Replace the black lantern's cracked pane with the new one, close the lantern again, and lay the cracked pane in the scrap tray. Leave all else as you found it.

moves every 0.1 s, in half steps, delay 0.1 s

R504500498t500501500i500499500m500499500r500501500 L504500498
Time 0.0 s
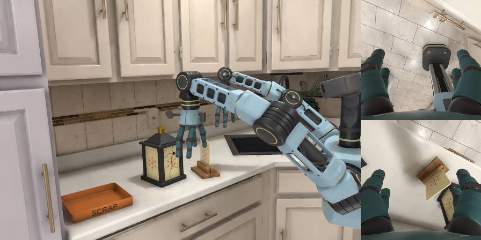C510 R551563576500600500455500410112t519434631i519566631m481566631r481434631e619540561 L508566478500600500545500590112t519566631i519434631m481434631r481566631e562538430

R518500492t500512500i500488500m500488500r500512500
R540500481e555474533 L502498499
R570498466t500511500i500489500m500489500r500511500e593464554
R600498453t500510499i500490499m500490499r500510499
R606496448t500503500i500496500m500496500r500504500
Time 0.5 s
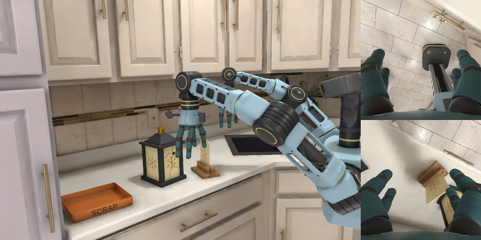C510 R558563572500600500455500411087t519449631i519552631m481552631r481448631e631535567 L508566478500600500544500590112t519566631i519434631m481434631r481566631e562538430

R595498453t500512501i500481501m500481501r500519501e591486546
R568498465t500503500i500496500m500496500r500504500e556500535 L504500498
Rt500514499i500481499m500481499r500519499
Rt500498499i500504499m500504499r500496499
Ri500506499m500506499r500494499
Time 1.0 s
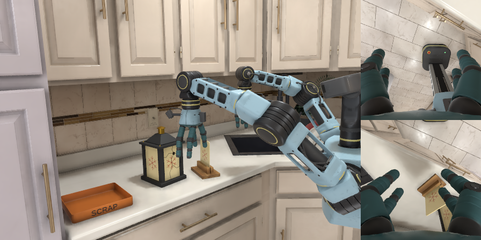C510 R571563566499600501455500410059t519461631i519537632m481537632r481463632e643533573 L508566478500600500544500590112t519566631i519434631m481434631r481566631e562538430

Rt500493500
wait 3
R504500498
R504498498
hold
hold
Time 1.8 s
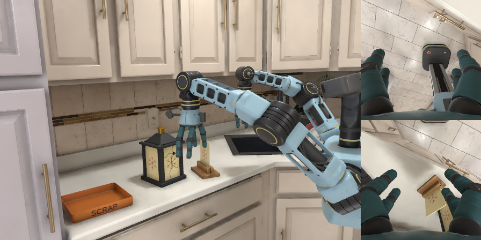C510 R571563566500600500455500410075t519454631i519546631m481546631r481454631e643533574 L508566478500600500544500590112t519566631i519434631m481434631r481566631e562538430

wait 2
R504496498 L502496499
R504490498e498492501 L502490499e497492503
R504480498e498480501 L502480499e497482503
R503468501e498466501 L504468498e499468503
R503456501e497456499 L504454498e499456503
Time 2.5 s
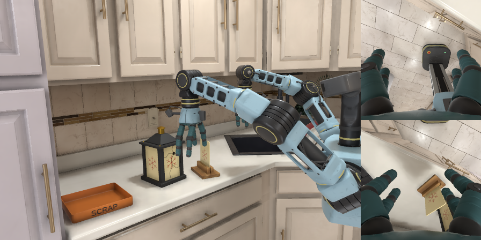C510 R571561566500600500455500410075t519454631i519546631m481546631r481454631e643532574 L508564478500600500544500590112t519566631i519434631m481434631r481566631e562537430

R502442499e495448498 L504442498e499448507
R504430498e494442496 L502432499e498444512
R504430498e494440496 L502430499e498444510
R502432499e494440496 L502432499e498442510
R502438499e495440498 L502436499e498442505
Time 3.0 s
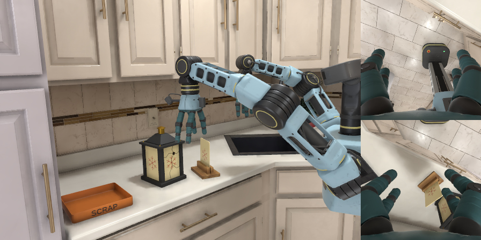C510 R571548566500600500455500410075t519454631i519546631m481546631r481454631e643520573 L508551478500600500544500590112t519566631i519434631m481434631r481566631e562525431

R502438499e496440500 L504438498e498442505
R502438499e497442499 L504440498e498442505
R504440498e497442499 L504442498e499444503
R504444498e498444501 L502444499e499444503
R502442499e498444501 L502442499e497444503
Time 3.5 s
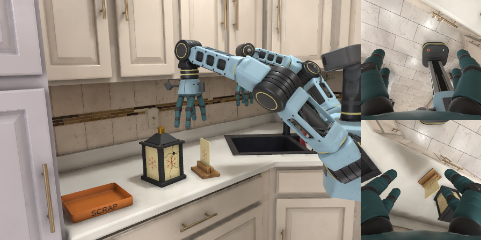C510 R571537566500600500455500410075t519454631i519546631m481546631r481454631e643509573 L508540478500600500545500590112t519566631i519434631m481434631r481566631e562514431

R502440499e496442500 L502438499e498442505
R502440499e496442500 L504440498e497442503
R502440499e496442500 L504440498e498442505
R504442498e498442501 L504442498e499444503
R504440498e497442499 L504440498e497444503
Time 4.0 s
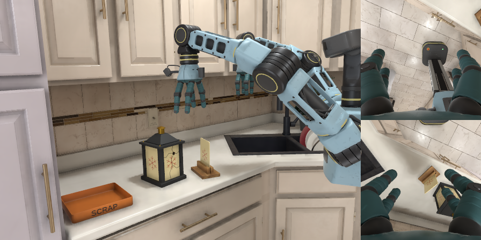C510 R571526566500600500455500410075t519454631i519546631m481546631r481454631e643499573 L508530478500600500544500590112t519566631i519434631m481434631r481566631e562504431

R504440498e497442499 L502440499e497444503
R502440499e496442500 L502440499e497444503
R502440499e496442500 L502440499e498442505
R502442499e496442502 L504442498e499442503
R504440498e497442499 L504440498e500442504
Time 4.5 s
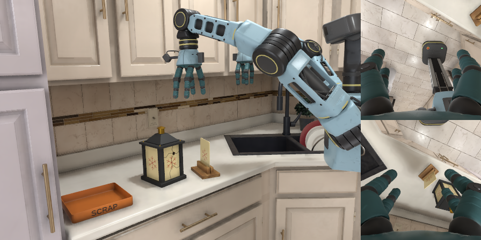C510 R571515566500600500455500410075t519454631i519546631m481546631r481454631e643488573 L508518478500600500544500590112t519566631i519434631m481434631r481566631e562493431

R504442498e497442499 L504442498e499444503
R504442498e497442499 L504440498e498444505
R502442499e496444500 L504442498e497444503
R502448499e497444503 L504448498e497444499
R502456499e500448504 L504456498e496446495
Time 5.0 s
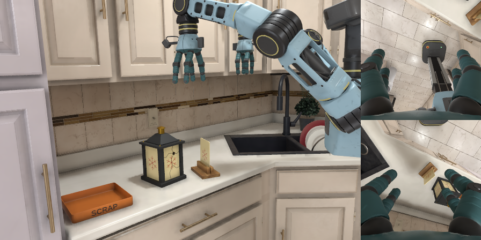C510 R571504566500600500455500410075t519454631i519546631m481546631r481454631e643477573 L508507478500600500544500590112t519566631i519434631m481434631r481566631e562482431

R504468498e500460504 L504468498e497460497
R504480498
hold
hold
L502496499
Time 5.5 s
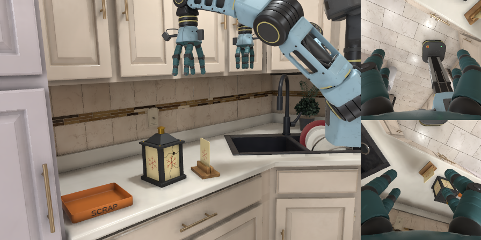C510 R571499566500600500455500410075t519454631i519546631m481546631r481454631e643470574 L508502478500600500545500590112t519566631i519434631m481434631r481566631e562474430

hold
hold
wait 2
B504502497
B512507491
B522513484
